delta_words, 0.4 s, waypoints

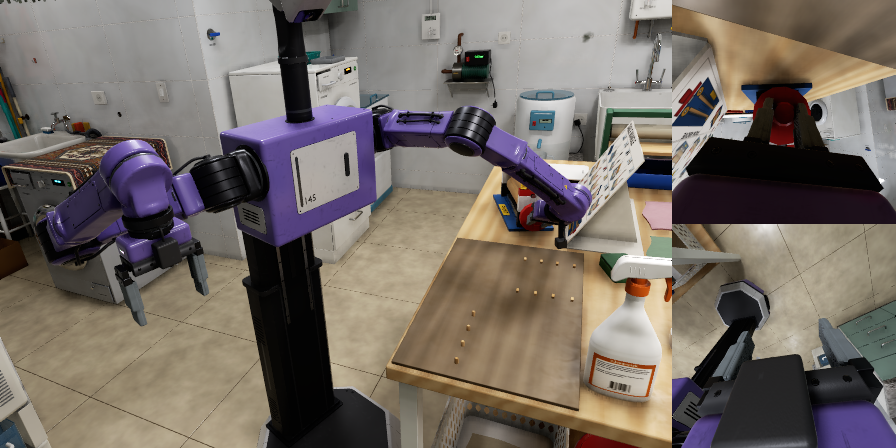R -293 392 618, 0 100 0, -72 0 -69, 94. L 528 598 1221, -3 60 80, -97 -22 13, 31. Base. Camera 661, -4 42 91, 100 9 0

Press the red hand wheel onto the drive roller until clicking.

R right 0 L right 2 up 1 away 15 tipaway 0 close 12 B500500500
